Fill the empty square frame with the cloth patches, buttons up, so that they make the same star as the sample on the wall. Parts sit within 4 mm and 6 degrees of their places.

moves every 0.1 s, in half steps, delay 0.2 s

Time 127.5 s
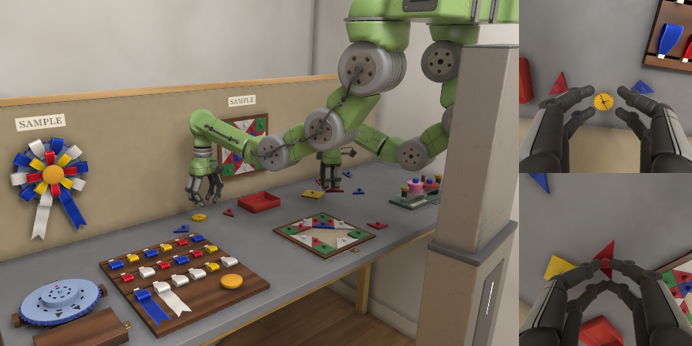C518 R562629604500600501511501401008t518488646i518513646m482507646r482496646e621584555 L455627566500600500429500429032t518524646i518476646m482476646r482524647e514572517

R489510390498506501500
R495510389497508499500
R500510389497508499500
R503510387498506501500
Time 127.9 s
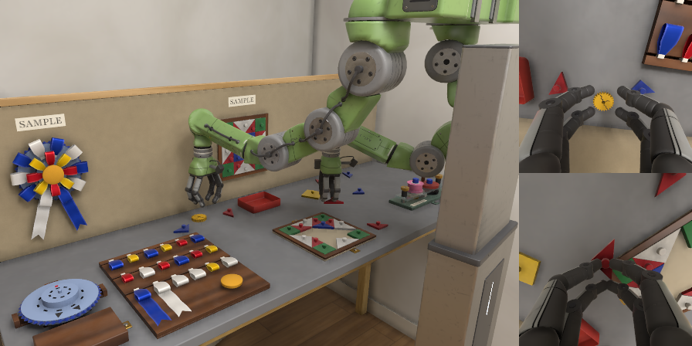C518 R558631581500600502506502400008t518488646i518513646m482507646r482496646e627587549 L455627566500600500429500429032t518524646i518476646m482476646r482524647e514572517

R509510385498506501500
R514510387498506501500
R514508400498506501500
R515506420496504500500
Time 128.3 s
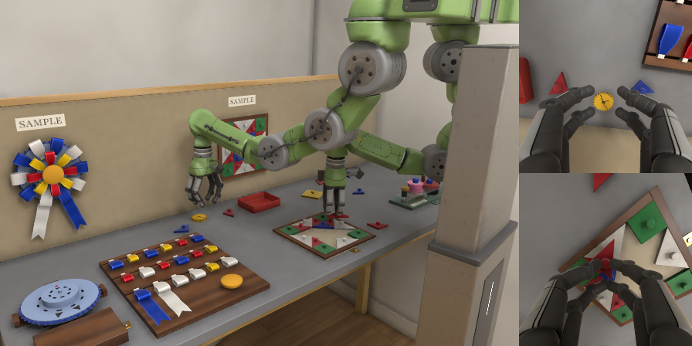C518 R558633556500600502501502400008t518488646i518513646m482507646r482496646e633589547 L455627566500600500429500429032t518524646i518476646m482476646r482524647e514572517

R511504448496504500500
R506504475
R502502490
R503500496
